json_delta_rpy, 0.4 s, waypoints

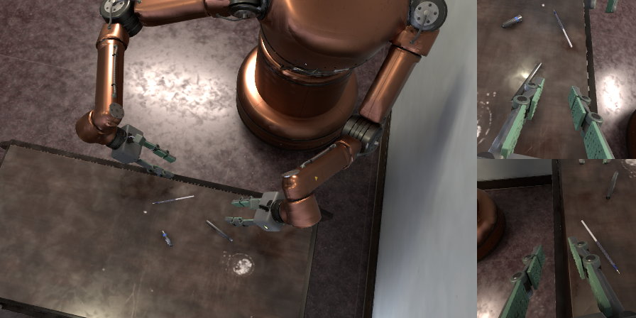R 564 -453 65, 8 69 -72, 99 0 11, 44. L 697 -234 66, -18 -63 -76, -95 30 -2, 44. Camera 1107 -249 1394, -40 1 -92, -6 100 4

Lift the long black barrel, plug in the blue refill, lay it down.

{"right": {"position": {"x": 101.8, "y": -16.8, "z": -21.5}, "rotation": {"roll": -8.3, "pitch": 6.3, "yaw": 14.3}}, "left": {"position": {"x": 51.1, "y": -36.5, "z": -22.3}, "rotation": {"roll": 6.1, "pitch": -0.6, "yaw": 0.3}}}
